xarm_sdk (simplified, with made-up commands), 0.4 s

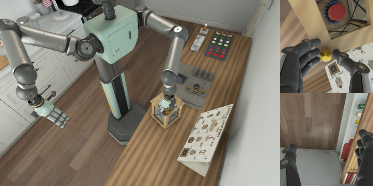R 201 -593 423, 1 0 -100, 91 41 1, 126, tips 0 -75 145, 23 74 147, 0 74 147, -23 74 147. L 554 -53 223, 0 0 -100, 58 82 0, 26, tips 0 22 145, 23 -21 146, 0 -21 146, -23 -21 146. Base. Camera 864 -557 1188, -45 40 -80, 72 69 -6
right.set_servo_cartesian([201.1, -593.4, 423.1, 179.7, 0.1, 114.1])
right.set_gripper_position(850)
right.move_thumb(0.0, -75.3, 145.1)
right.move_index(23.0, 73.7, 146.7)
right.move_middle(0.0, 73.7, 146.7)
right.move_ring(-23.0, 73.7, 146.7)
left.set_servo_cartesian([553.7, -52.7, 223.0, -180.0, 0.1, 144.6])
left.set_gripper_position(175)
left.move_thumb(0.0, 22.4, 144.7)
left.move_index(23.0, -20.6, 146.4)
left.move_middle(0.0, -21.2, 146.4)
left.move_ring(-23.0, -21.1, 146.2)
base.move(0.0, 0.0, 0.0)

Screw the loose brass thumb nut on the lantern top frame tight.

right.set_servo_cartesian([201.1, -593.3, 423.2, 179.7, 0.2, 114.1])
right.move_index(23.0, 73.6, 146.8)
right.move_middle(0.0, 73.6, 146.8)
right.move_ring(-23.0, 73.6, 146.8)
left.set_servo_cartesian([552.1, -59.3, 223.1, -180.2, 0.1, 197.9])
left.set_gripper_position(173)
left.move_thumb(0.0, 23.0, 144.4)
left.move_index(23.0, -19.9, 145.9)
left.move_middle(0.0, -21.1, 146.5)
left.move_ring(-23.0, -21.0, 146.3)
base.move(0.1, 0.1, 0.0)
